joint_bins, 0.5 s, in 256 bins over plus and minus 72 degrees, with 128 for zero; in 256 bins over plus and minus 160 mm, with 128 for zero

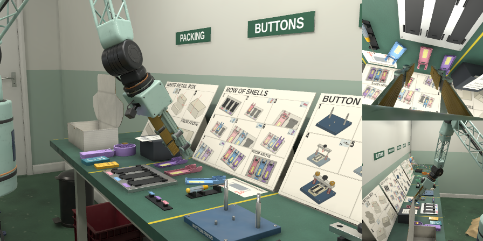R joints 59 47 117 90 30 30, 565 -572 881, 56 4 -83, -7 100 0, 60. Torso joints 160. Camera -4 -1572 1142, 49 86 -15, 87 -50 0

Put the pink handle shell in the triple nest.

128 129 128 130 128 126 87 128
